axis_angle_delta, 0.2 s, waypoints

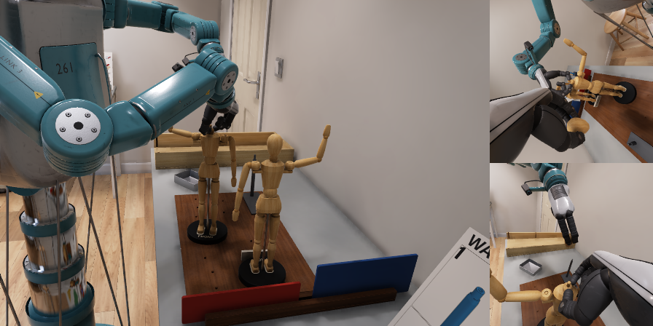R 394 101 1074, -37 23 -90, 47 88 2, 5, tips 18 32 106, 18 58 108, 6 44 67. L 404 243 1116, 48 8 -88, -15 99 1, 24, tips 16 -28 124, 24 -67 125, 6 -67 125. Base. Camera 585 -727 1333, -12 92 -36, 99 15 6

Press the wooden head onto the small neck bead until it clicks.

right position: 0.0 0.0 0.0; gripper: 0.4; thumb: 0.0 0.0 0.1; index: 0.0 -0.1 0.0; middle: 0.0 0.0 0.0
left gripper: 0.9; thumb: 0.1 -1.2 -0.3; index: -0.1 0.7 -0.2; middle: 0.0 0.6 -0.2
base: 0.0 0.0 0.0
